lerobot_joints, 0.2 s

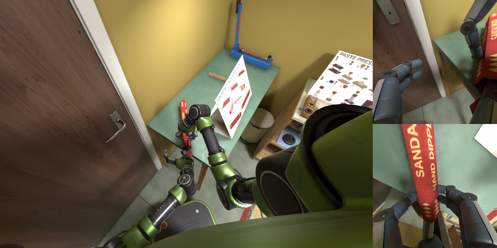R joints 1 2 105 33 -96 111, 483 -181 871, -2 -11 -99, -26 -96 11, 37, tips 0 -44 145, 12 10 146, -12 11 146. L joints -63 -6 87 -61 -43 162, 446 -66 856, 89 34 -31, 25 -92 -30, 121, tips 0 105 125, 12 -33 147, -12 -33 147. Torso joints 668. Base. Head -20 57. Camera 93 -23 1660, 51 -19 -84, -34 -94 0
{"right_j1.pos": 0.6, "right_j2.pos": 2.4, "right_j3.pos": 104.6, "right_j4.pos": 32.8, "right_j5.pos": -96.2, "right_j6.pos": 111.0, "right_grip.pos": 29, "right_thumb_x.pos": 0.0, "right_thumb_y.pos": -43.7, "right_thumb_z.pos": 145.5, "right_index_x.pos": 11.5, "right_index_y.pos": 10.1, "right_index_z.pos": 145.6, "right_middle_x.pos": -11.5, "right_middle_y.pos": 10.8, "right_middle_z.pos": 146.3, "left_j1.pos": -63.0, "left_j2.pos": -5.6, "left_j3.pos": 87.4, "left_j4.pos": -60.6, "left_j5.pos": -43.2, "left_j6.pos": 161.5, "left_grip.pos": 96, "left_thumb_x.pos": 0.0, "left_thumb_y.pos": 105.0, "left_thumb_z.pos": 125.3, "left_index_x.pos": 11.5, "left_index_y.pos": -33.1, "left_index_z.pos": 146.8, "left_middle_x.pos": -11.5, "left_middle_y.pos": -32.6, "left_middle_z.pos": 146.9, "t1.pos": 667.7, "forward.pos": 0.0, "left.pos": 0.0, "turn_left.pos": 0.0, "pan.pos": -20.1, "tilt.pos": 57.2}

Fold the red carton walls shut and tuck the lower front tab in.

{"right_j1.pos": 0.7, "right_j2.pos": 2.5, "right_j3.pos": 104.3, "right_j4.pos": 32.8, "right_j5.pos": -96.1, "right_j6.pos": 111.0, "right_grip.pos": 28, "right_thumb_x.pos": 0.0, "right_thumb_y.pos": -43.1, "right_thumb_z.pos": 144.9, "right_index_x.pos": 11.5, "right_index_y.pos": 6.7, "right_index_z.pos": 144.6, "right_middle_x.pos": -11.5, "right_middle_y.pos": 9.3, "right_middle_z.pos": 145.8, "left_j1.pos": -63.2, "left_j2.pos": -4.0, "left_j3.pos": 84.2, "left_j4.pos": -59.3, "left_j5.pos": -46.3, "left_j6.pos": 157.6, "left_grip.pos": 92, "left_thumb_x.pos": 0.0, "left_thumb_y.pos": 100.5, "left_thumb_z.pos": 129.8, "left_index_x.pos": 11.5, "left_index_y.pos": -33.4, "left_index_z.pos": 147.0, "left_middle_x.pos": -11.5, "left_middle_y.pos": -32.3, "left_middle_z.pos": 146.9, "t1.pos": 666.6, "forward.pos": 0.0, "left.pos": -0.1, "turn_left.pos": 0.0, "pan.pos": -20.2, "tilt.pos": 57.2}
